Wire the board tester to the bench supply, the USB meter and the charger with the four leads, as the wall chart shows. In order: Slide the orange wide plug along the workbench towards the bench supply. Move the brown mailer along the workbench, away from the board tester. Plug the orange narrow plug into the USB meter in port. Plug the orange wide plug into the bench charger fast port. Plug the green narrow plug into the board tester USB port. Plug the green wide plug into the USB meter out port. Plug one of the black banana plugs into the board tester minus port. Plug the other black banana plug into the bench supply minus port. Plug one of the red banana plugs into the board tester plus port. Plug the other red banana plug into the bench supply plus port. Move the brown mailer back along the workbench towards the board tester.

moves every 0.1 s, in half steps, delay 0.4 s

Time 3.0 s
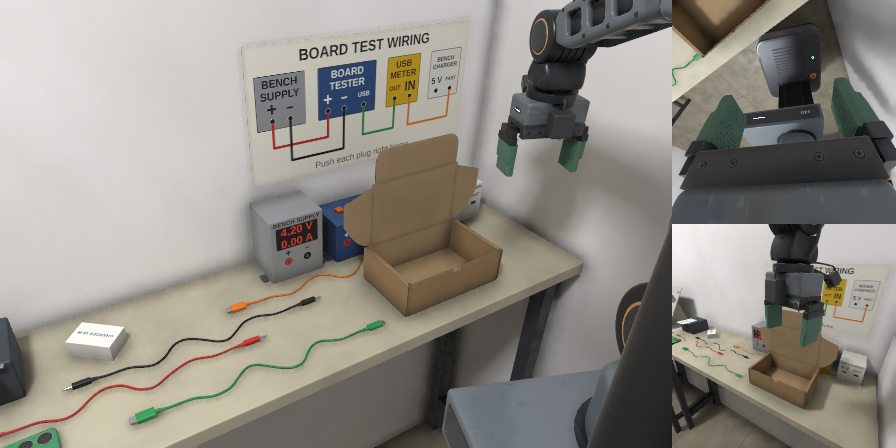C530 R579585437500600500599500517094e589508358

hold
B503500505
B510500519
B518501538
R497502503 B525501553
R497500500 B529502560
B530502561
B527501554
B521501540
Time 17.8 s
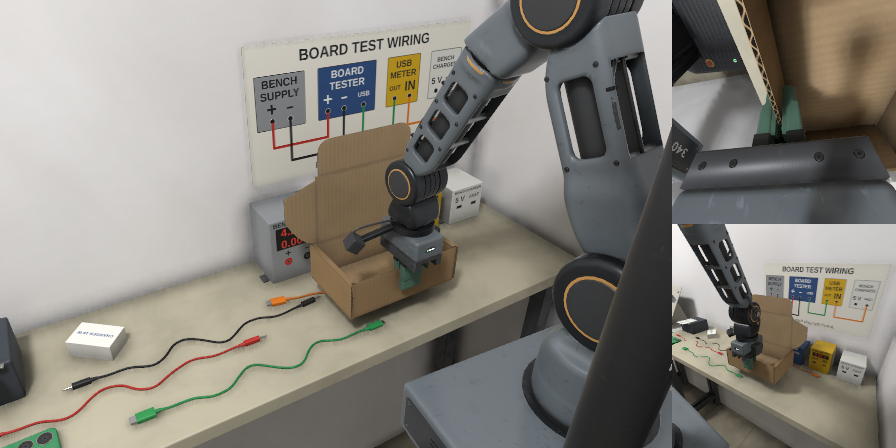C530 R529634428500600501449500586003e559515389

R411498454
R412500456
R412500456
R411500454
R411500454
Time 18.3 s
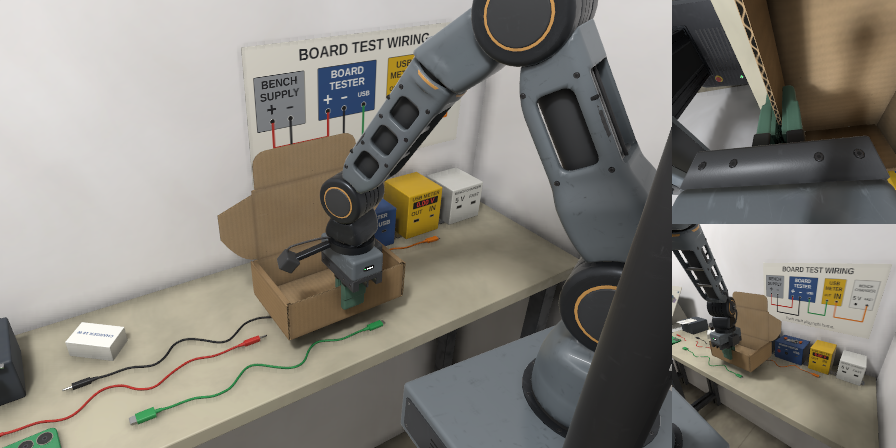C530 R505634415501600500449500586003e548518385

R410500457
R409500462
R412500470
R421500490501498502500
R434500513
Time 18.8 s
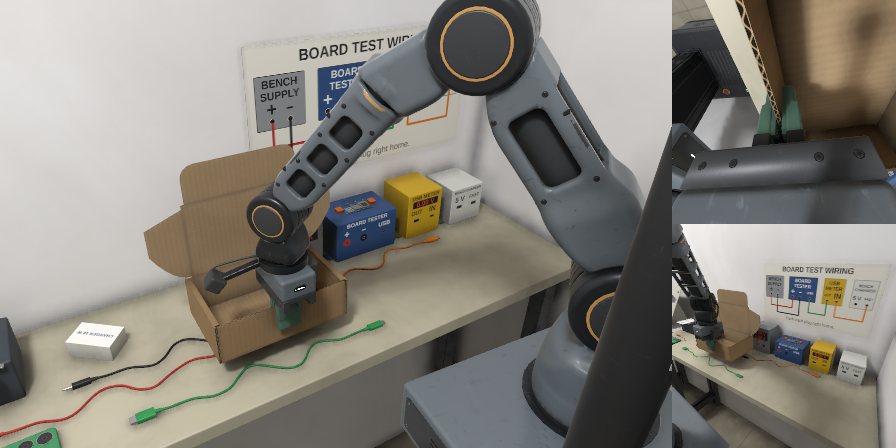C530 R481634403501600500448500586003e536524381

R449500535
R459500547
R465498555
R469500555
R475500546500498500500
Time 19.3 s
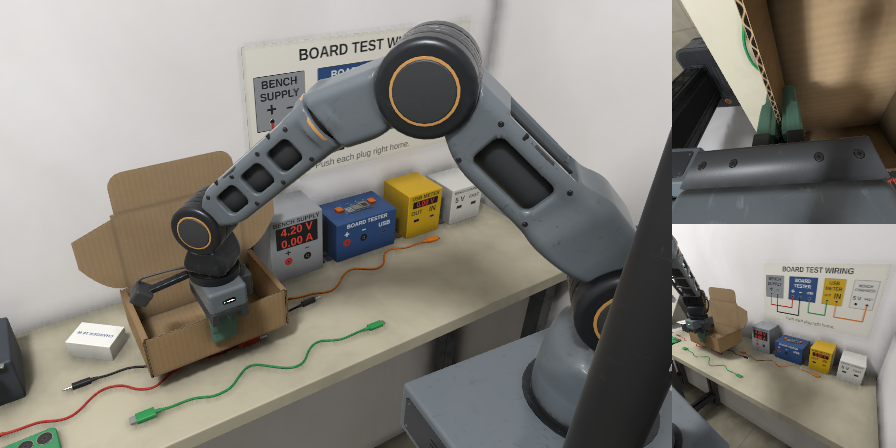C530 R458634398501600500448500585003e524534379

R480500538
R482498534
R486500529
R492500517
hold
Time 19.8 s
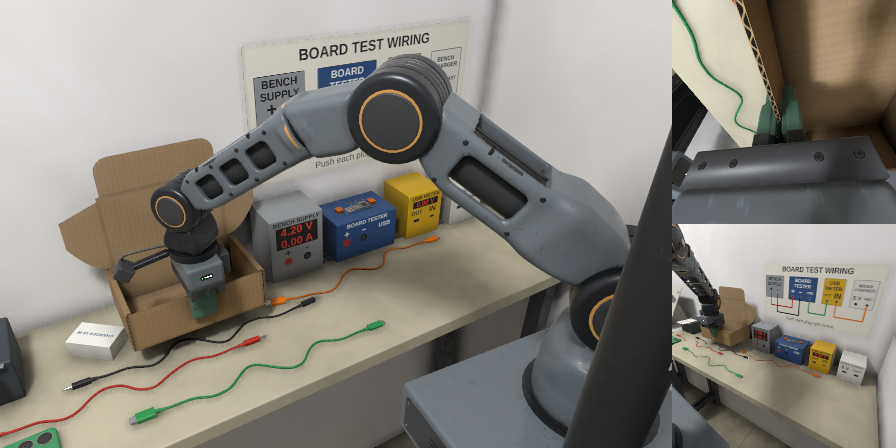C530 R449634412501600500447500585003e518543386

hold
hold
R499508506
R498516511
R498524508
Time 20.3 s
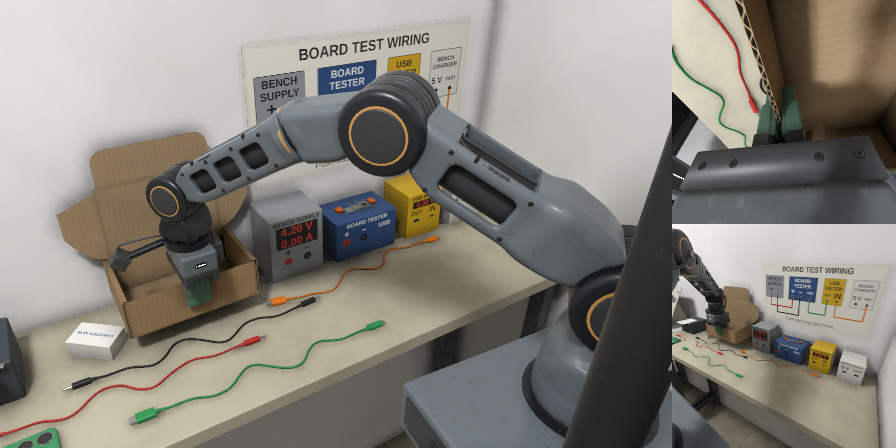C530 R446634418501600500447500585003e516548389

R499530503
R499530503
R501526502
R500520500
R500516500501500502500
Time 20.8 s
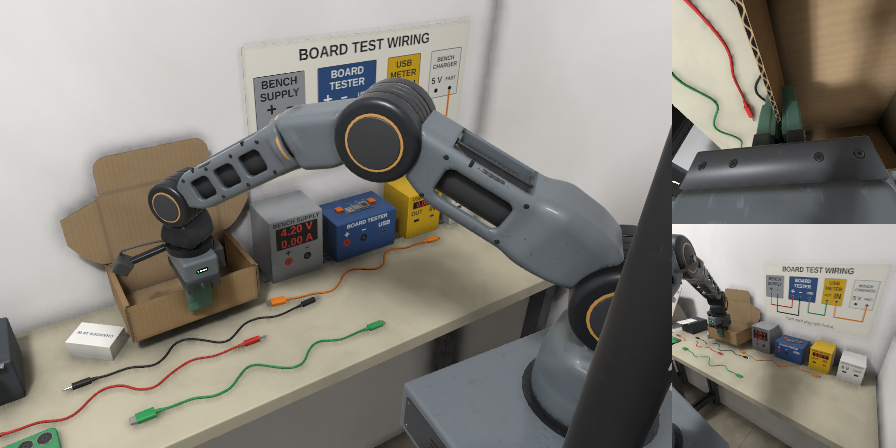C530 R446638419501600500447500585003e516550390

R500510500
hold
hold
R500502500498500501519
R500496500498500501520
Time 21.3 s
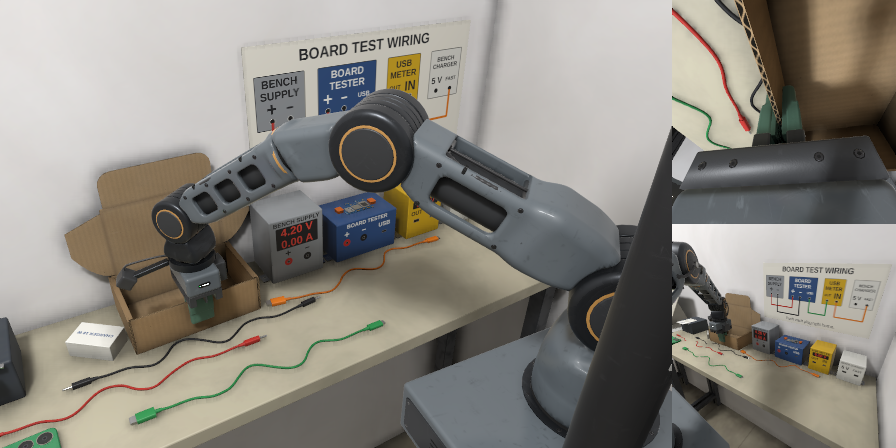C530 R446644419500600501447500585003e514554390

R500470500
R504440499500504500524
R524426493500516500500
R549430486500530500521
R577450482500548500500
R598472480500564500508
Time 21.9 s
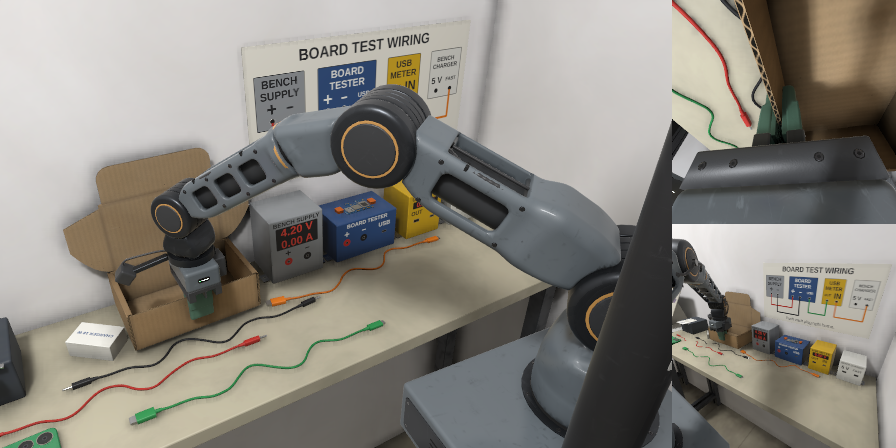C530 R446640419500600500447500585007e515552390

R601488492500570500500
R596496510497570499504
R587502528497570499500
R580506540500570500504
R575508546500570500500
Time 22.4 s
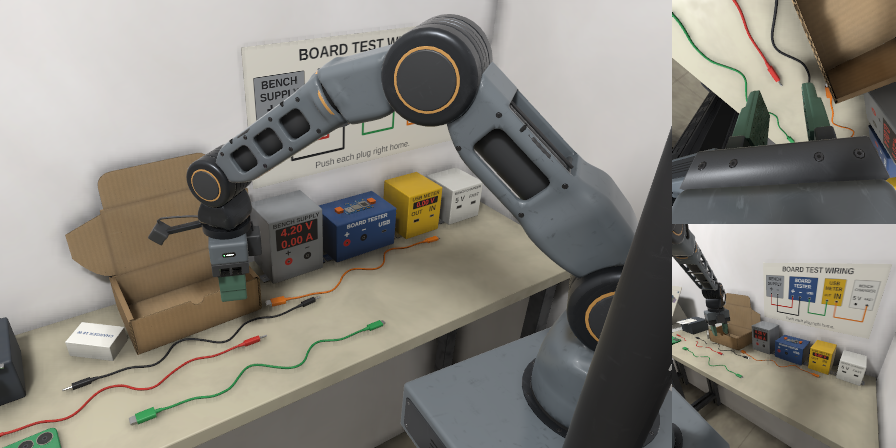C530 R464627415499600501486499599038e527532386

R575510551499570498504
R574510552500568500500
R574510549500568500505
R574508549502568499500
R574510552502570499504
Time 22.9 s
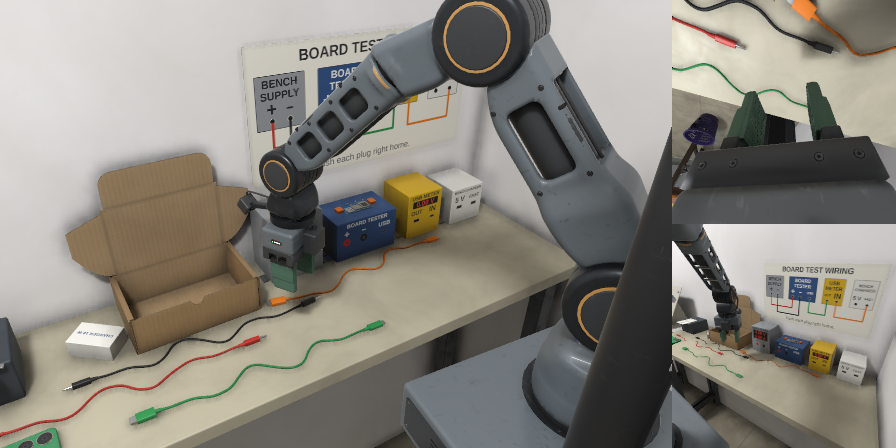C530 R487628425499600500551501586050e540523388

R574510552500570500500
R574510552500568500504
R572510550502568499500
R574510552502570499504
R576510555500568500500
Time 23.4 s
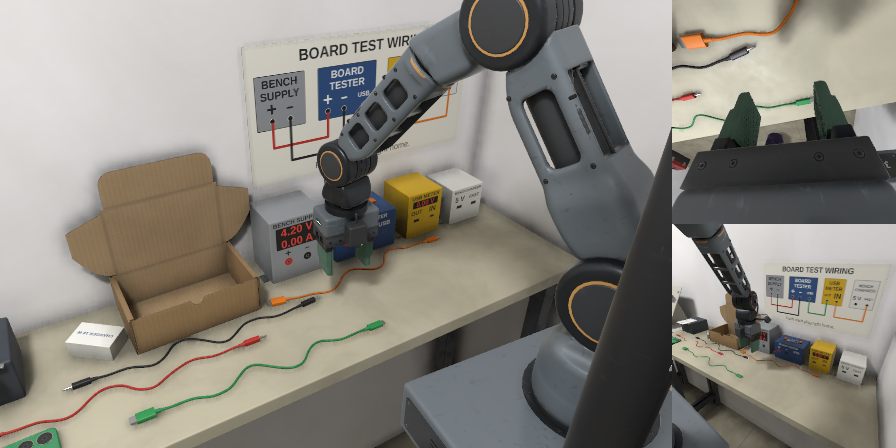C530 R508630438499600501593500535059e549521394

R576514559500568500500
R578518566502570499500
R577522571502568499500
R571528577502564499500
R568532582499558498503
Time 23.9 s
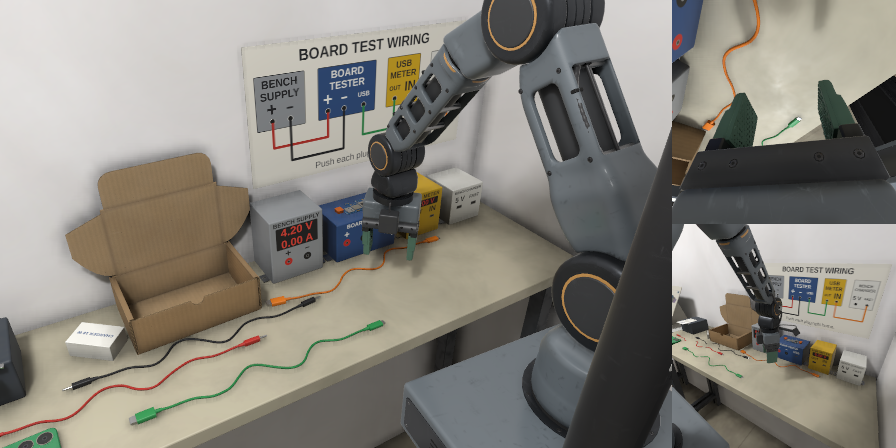C530 R526633451500600501597501477067e556521401

R555530571500544500500
R541528557502530499500
R523528545502516499500
R512528535502506499500
R505518518
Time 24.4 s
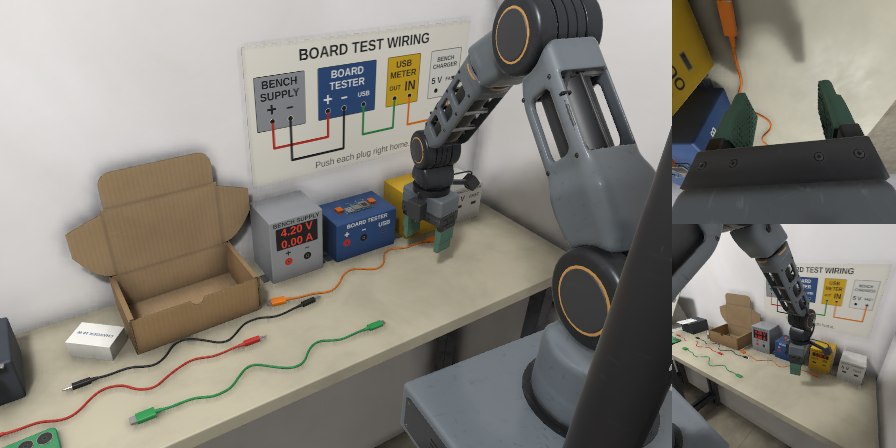C530 R548641473501600500562500421068e564529414

R501504504
R500498500500500500500
hold
hold
R497512502
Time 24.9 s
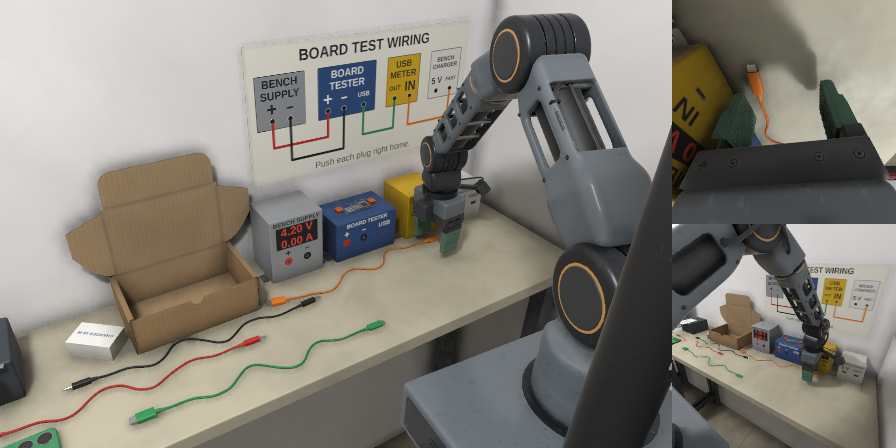C530 R553647482502600501553500415070e566537423

R495524503
R497526502
R498520501
hold
R500504500
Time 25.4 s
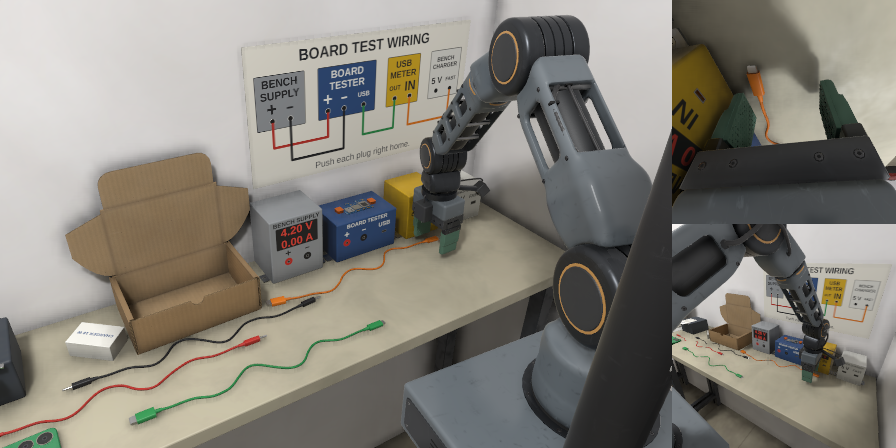C530 R553648482502600501553500415070e566538423

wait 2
R500500500
R500500500500500500460
R500500500500500500460
R500500500500500500460
hold
R500500500500500500460
R500500500500500500460
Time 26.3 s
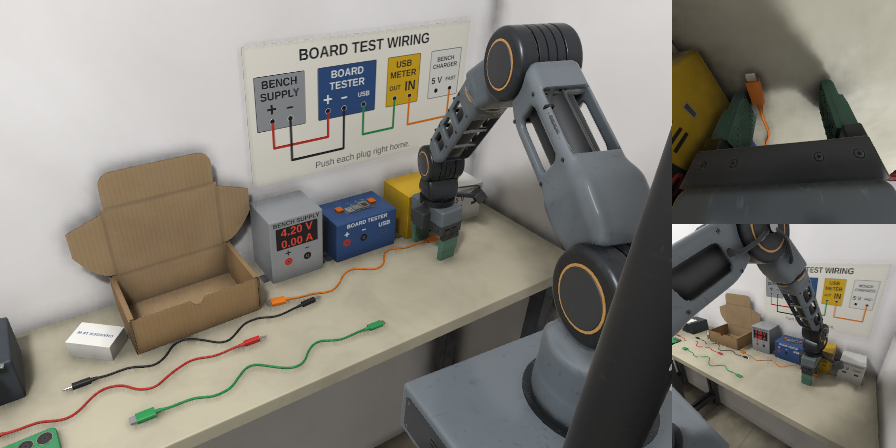C530 R552652483502600501553500415070e565540425

R500500500500500500460
R500500500500500500464
hold
hold
hold
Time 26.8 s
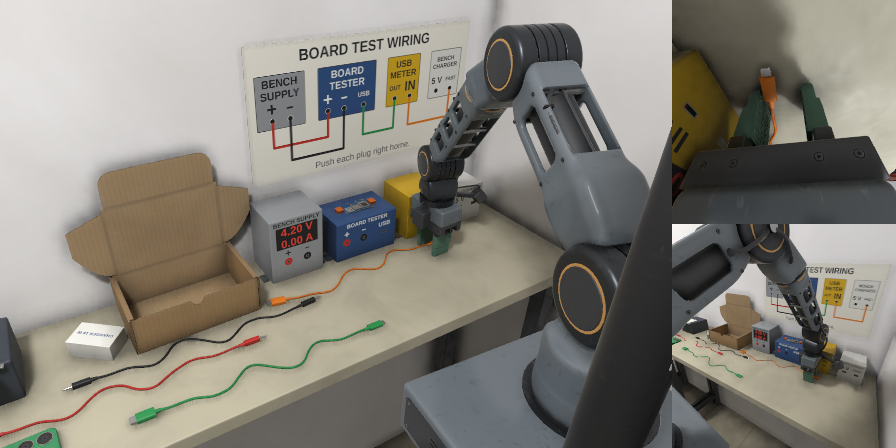C530 R552652483502600501553500415032e565541425

hold
R503498501500498500500
R512486504500490500500
R526472507500480500500
R547472509500464500500
R566478516500448500500
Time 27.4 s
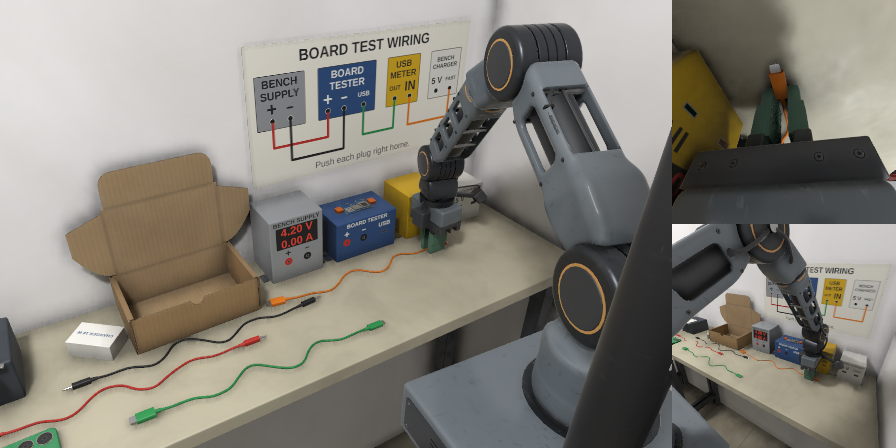C530 R552652483502600501553500415012e565541425

R577482518500440500500
R577482518502438499500
R562480513502436499500
R541482511500436500500
R511484505499438498500
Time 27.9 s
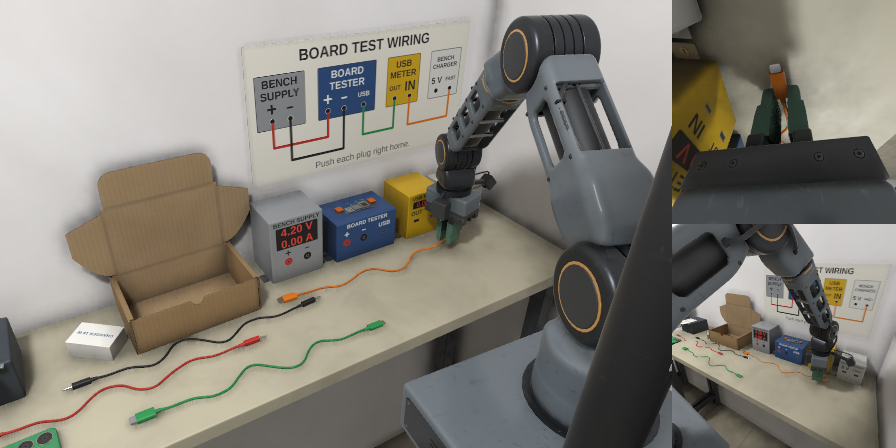C530 R562646485501600501574500432012e571537424

R487486499499444498500
R475488495500456500500
R472492495500470500500
R467494494500472500500
R458494495500466500500
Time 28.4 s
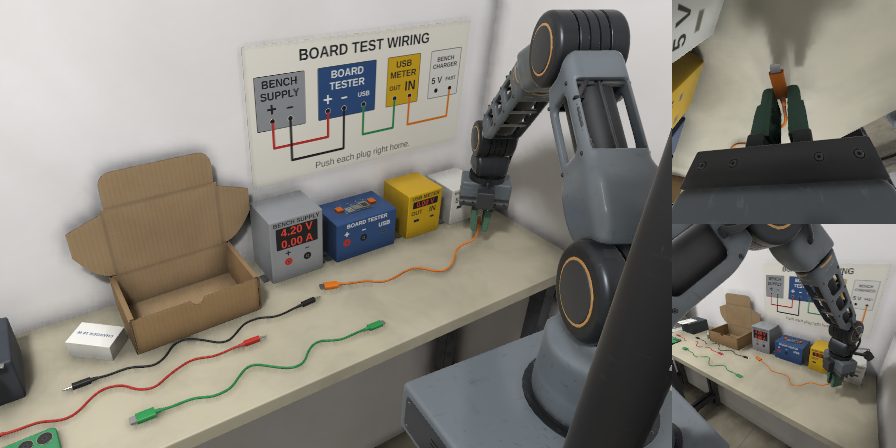C530 R576641488500600502599500486012e578536423

R452498496500458500500
R451502499500452500500
R467508505500460500500
R485512510501472502500
R496508508501486502500
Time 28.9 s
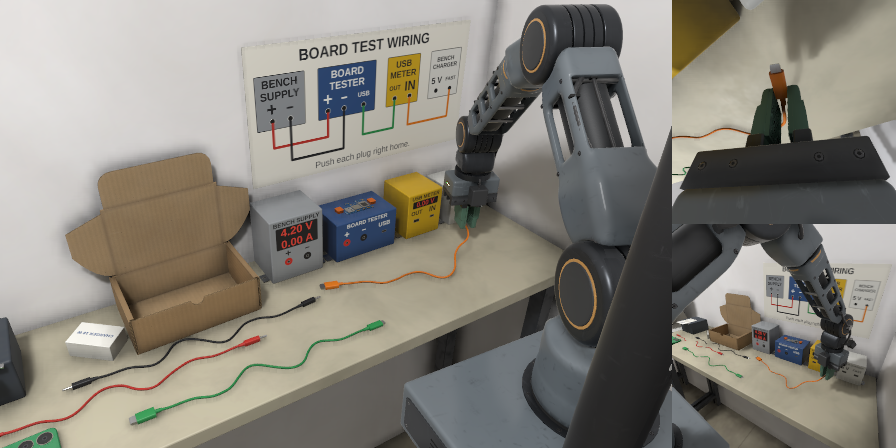C530 R567639487500600502598500521012e574534422

R499502503500496500500
hold
hold
hold
hold
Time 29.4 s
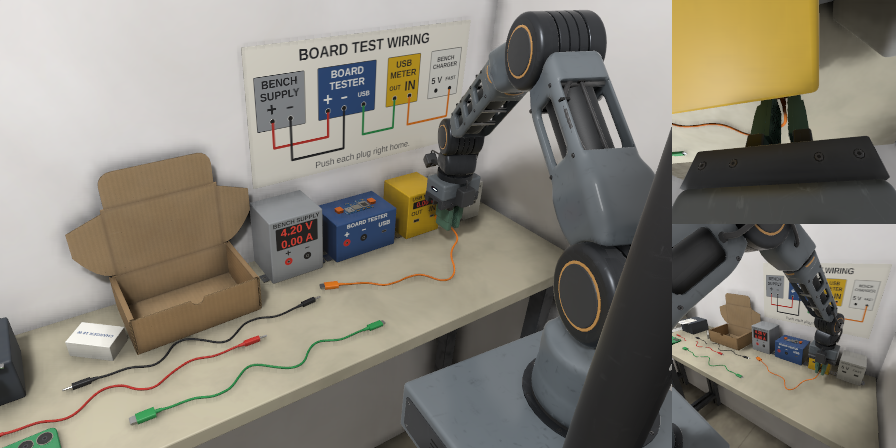C530 R560641488499600502586500550012e570536423

R499500498
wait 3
R497506507
R495510513
R493506514
R493500512
